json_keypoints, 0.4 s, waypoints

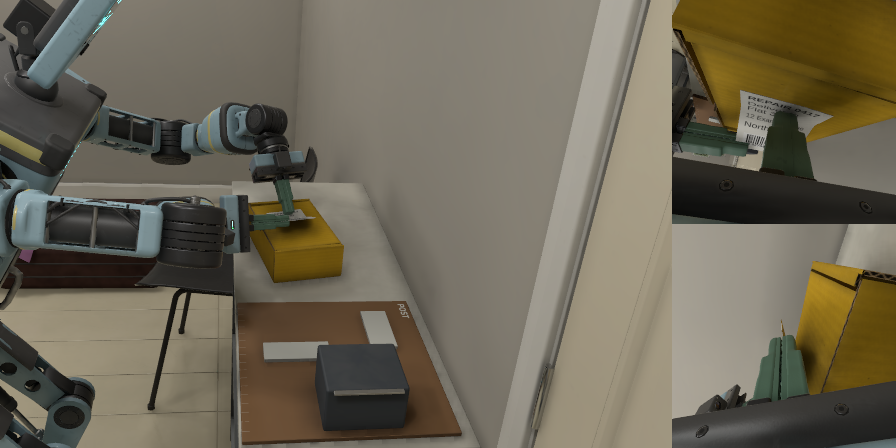R 558 41 99, 97 22 -2, 6 -38 -92, 0. L 575 130 86, 22 -68 -70, 95 31 0, 0. Base. Camera 467 -1238 717, 14 89 -43, 99 -12 8
{"right": {"points": [441.5, 14.4, 101.5, 557.8, 45.0, 107.8, 559.1, 37.4, 89.3]}, "left": {"points": [548.5, 211.2, 169.5, 585.0, 132.8, 85.7, 566.0, 126.6, 85.6]}, "base": [0.0, 0.0, 0.000]}

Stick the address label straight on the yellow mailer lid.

{"right": {"points": [438.1, 4.5, 118.3, 553.2, 42.1, 141.0, 556.7, 20.9, 89.3]}, "left": {"points": [548.9, 211.6, 167.2, 585.3, 133.7, 82.8, 565.8, 127.3, 82.8]}, "base": [0.2, 0.1, 0.000]}
